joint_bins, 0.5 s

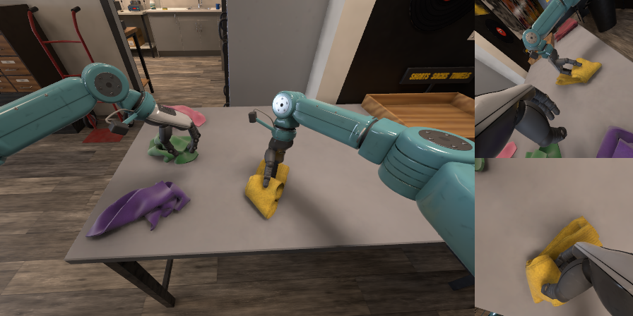R joints 94 14 -87 54 101 -97 59, 524 -82 868, -80 28 -53, 50 -18 -85, 21, tips 15 29 125, 21 65 125, 4 65 125. L joints 93 43 -72 92 94 -66 -17, 572 147 953, 0 0 -100, -46 89 0, 26, tips 15 -26 124, 21 -67 125, 4 -67 125. Torso joints 222. Base. Head 0 43. Camera 187 0 1281, 73 0 -68, 0 -100 0

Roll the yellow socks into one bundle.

149 134 119 143 119 137 136 78 128 128 128 128 128 128 128 128 128 129 128 128 129 128 127 129 69 128 128 128 128 128 128 128 128 128 126 128 128 128 128 128
